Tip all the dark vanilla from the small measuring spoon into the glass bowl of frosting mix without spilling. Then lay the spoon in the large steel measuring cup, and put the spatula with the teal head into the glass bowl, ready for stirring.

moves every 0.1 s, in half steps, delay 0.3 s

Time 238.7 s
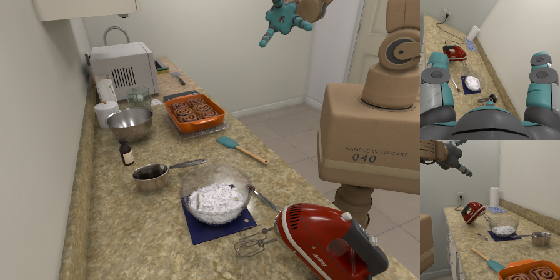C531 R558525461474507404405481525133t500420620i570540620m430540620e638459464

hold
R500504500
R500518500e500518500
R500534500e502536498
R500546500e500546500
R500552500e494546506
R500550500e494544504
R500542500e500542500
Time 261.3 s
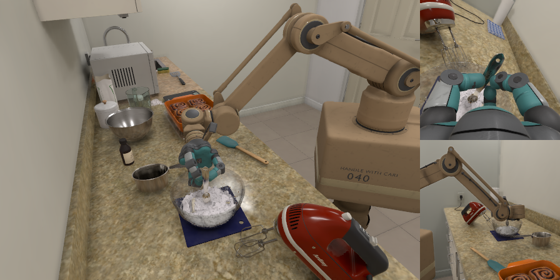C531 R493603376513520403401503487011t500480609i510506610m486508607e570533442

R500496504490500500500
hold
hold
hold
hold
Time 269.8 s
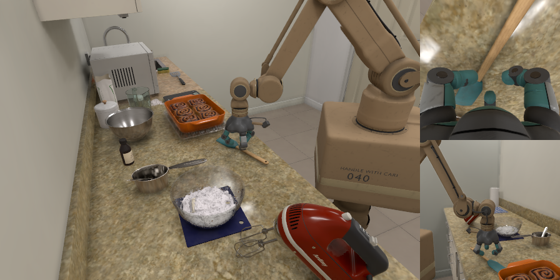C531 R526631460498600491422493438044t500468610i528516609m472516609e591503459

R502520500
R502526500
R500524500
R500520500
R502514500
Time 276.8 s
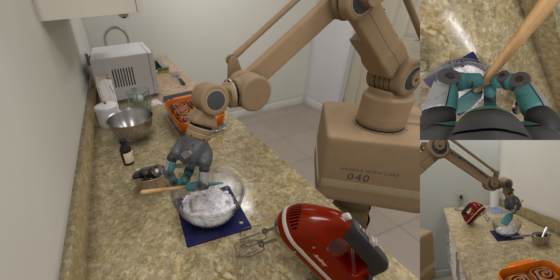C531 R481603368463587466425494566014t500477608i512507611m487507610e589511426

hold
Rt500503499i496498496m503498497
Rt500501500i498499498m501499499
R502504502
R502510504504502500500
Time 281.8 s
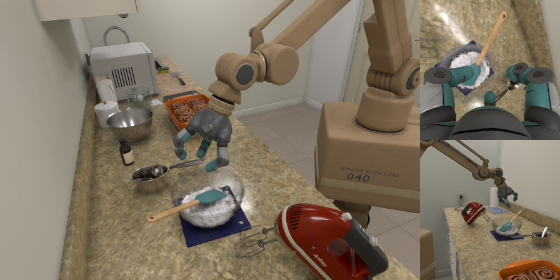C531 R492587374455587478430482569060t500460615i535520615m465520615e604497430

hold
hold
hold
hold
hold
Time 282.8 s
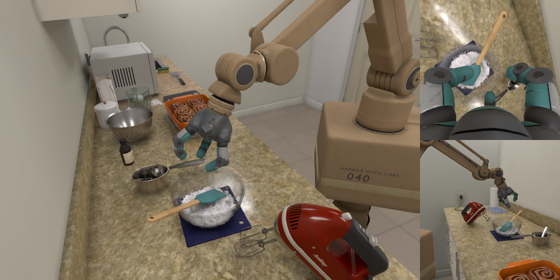C531 R492587374455587478430482569060t500460615i535520615m465520615e604497430

done
